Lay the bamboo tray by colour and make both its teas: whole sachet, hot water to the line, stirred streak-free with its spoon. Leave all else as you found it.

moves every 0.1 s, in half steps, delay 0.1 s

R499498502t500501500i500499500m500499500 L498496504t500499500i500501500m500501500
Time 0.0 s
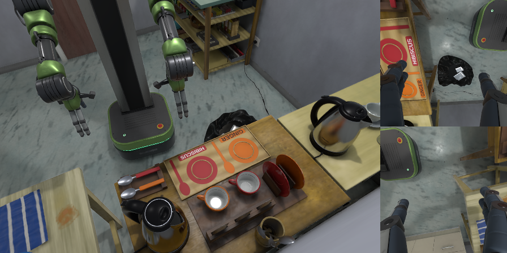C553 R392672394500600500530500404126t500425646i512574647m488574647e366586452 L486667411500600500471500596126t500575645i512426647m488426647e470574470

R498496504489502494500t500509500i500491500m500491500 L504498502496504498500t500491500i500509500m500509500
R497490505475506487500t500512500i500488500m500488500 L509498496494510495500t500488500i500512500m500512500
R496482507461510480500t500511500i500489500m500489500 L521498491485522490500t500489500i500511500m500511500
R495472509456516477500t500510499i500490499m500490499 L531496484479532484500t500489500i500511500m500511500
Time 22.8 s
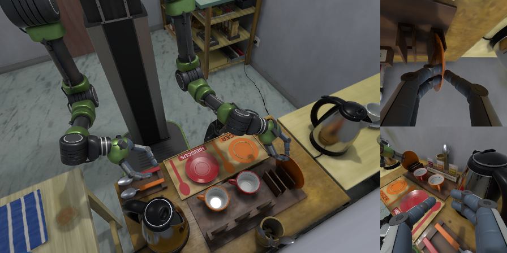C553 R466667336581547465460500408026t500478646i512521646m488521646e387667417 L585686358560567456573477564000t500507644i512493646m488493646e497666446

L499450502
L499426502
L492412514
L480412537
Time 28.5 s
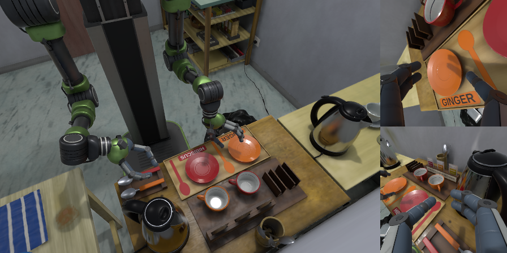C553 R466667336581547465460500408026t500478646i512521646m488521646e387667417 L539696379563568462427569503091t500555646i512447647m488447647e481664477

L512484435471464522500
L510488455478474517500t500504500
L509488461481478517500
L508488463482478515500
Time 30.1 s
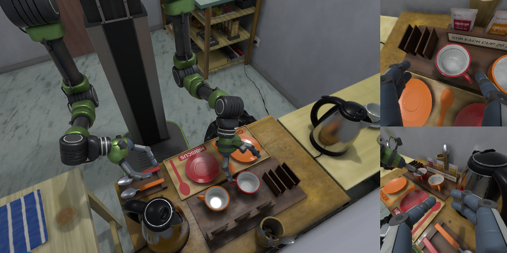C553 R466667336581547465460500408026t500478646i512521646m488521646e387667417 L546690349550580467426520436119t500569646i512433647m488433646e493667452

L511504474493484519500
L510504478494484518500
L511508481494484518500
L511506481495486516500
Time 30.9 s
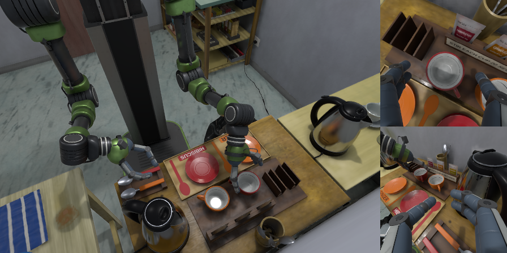C553 R466667336581547465460500408026t500478646i512521646m488521646e387667417 L550692341540586469435503424119t500569646i512433647m488433646e497666444

L505502491499494506500
L503502495500496504500
hold
hold
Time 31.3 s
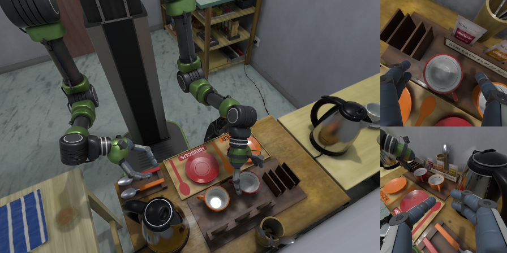C553 R466667336581547465460500408026t500478646i512521646m488521646e387667417 L551693340538588470438500422119t500569646i512433647m488433646e499665443

hold
L499510502t500496500i500504500m500505500
L499522502500498500500t500488500i500512500m500512500
L498540503i500512500m500512500
L496550502500496500500t500489500i500512500m500512500
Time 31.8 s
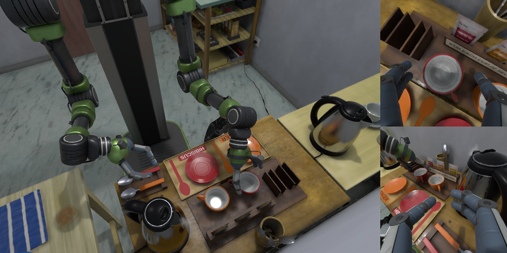C553 R466667336581547465460500408026t500478646i512521646m488521646e387667417 L551694340538588470438500422110t500565646i512437647m488438647e498665443

L496550502t500489500i500512500m500512500
L496544502t500489500i500512500m500512500
L499526502498498499500t500490500i500505500m500505500
Lt500502500i500499500m500505500
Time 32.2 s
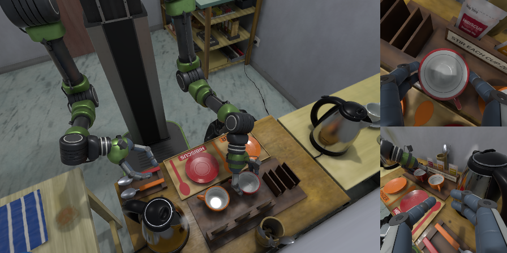C553 R466667336581547465460500408026t500478646i512521646m488521646e387667417 L550702340538588471439500421082t500551646i512451647m488453647e497666444

L499502502t500494500i500507500m500505500
Lt500485499i500514500m500512500
Lt500476497i500519499m500517499
hold
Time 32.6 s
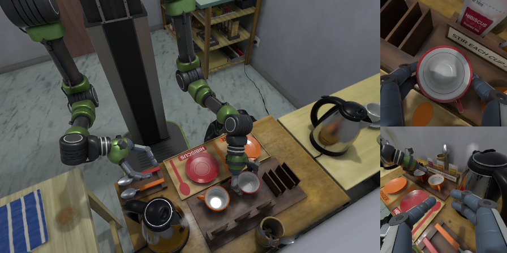C553 R466667336581547465460500408026t500478646i512521646m488521646e387667417 L550704340539587471440500420077t500548646i512453647m488456647e497666445

Lt500476497i500521498m500519498
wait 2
L499496502
L499484502
L499470502
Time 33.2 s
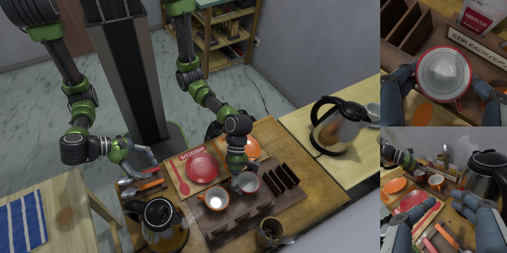C553 R466667336581547465460500408026t500478646i512521646m488521646e387667417 L550704340539587471440500420075t500547645i512453647m488456647e497666445

L500456500
L499454502
L499466502
hold
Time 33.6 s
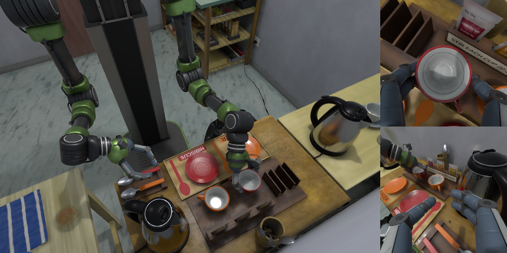C553 R466667336581547465460500408026t500478646i512521646m488521646e387667417 L550698340539587471440500420075t500547645i512453647m488456647e498666444

L499492502
hold
hold
hold
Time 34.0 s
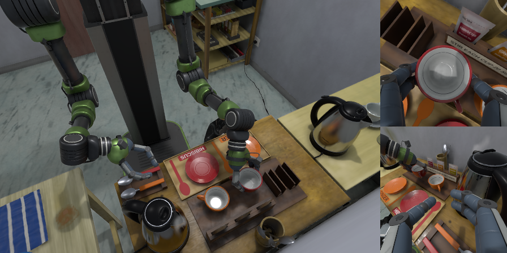C553 R466667336581547465460500408026t500478646i512521646m488521646e387667417 L550696340539587471440500420075t500547645i512453647m488456647e498666444

L495484504
L490468506
L474448513500504500500
L456440523500512500500
L427458538500526500500
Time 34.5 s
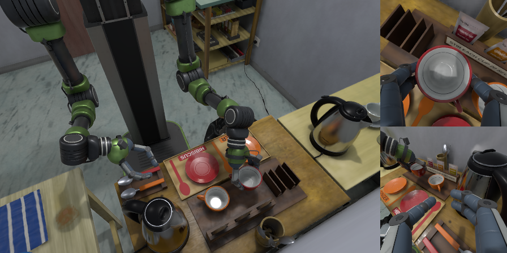C553 R466667336581547465460500408026t500478646i512521646m488521646e387667417 L549692340539587471440500420075t500547645i512453647m488456647e497666444

L401486553500538500500
L385512562500548500500
L377522567498552499500
L376524564498552499500
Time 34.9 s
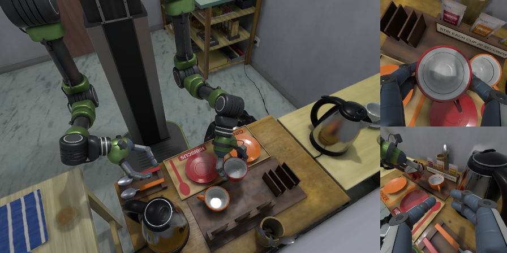C553 R466667336581547465461500408026t500478646i512521646m488521646e387667417 L535688347533587464426500433075t500547645i512453647m488456647e492667453

L380528562498550499500
L400534552500542500500
L426544540500532500500
L456546523500520500500
